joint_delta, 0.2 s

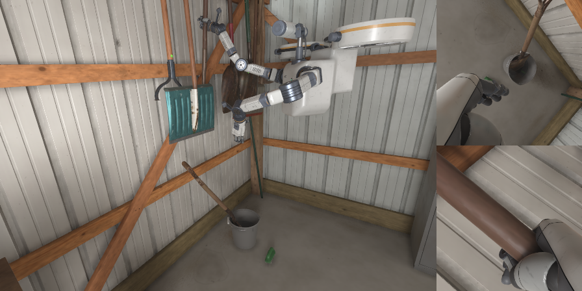R joints 106 22 -9 49 -46 -51 110, 562 -477 1887, 91 -33 25, -39 -89 25, 0, tips 36 75 91, 19 34 104, 6 33 72, -9 29 68, -18 27 84. L joints 78 46 -98 93 117 -58 70, 382 40 1214, -59 -72 -36, -50 -1 86, 96, tips 15 12 123, 21 -106 124, 4 -106 125, -13 -107 122, -28 -104 102. Torso joints 889. Camera 675 1233 1533, -12 -94 -31, -99 14 -5

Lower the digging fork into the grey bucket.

R507497500501507495481500t498514477i498494495m500501497r499502497l501500500 L499505500505499502499500
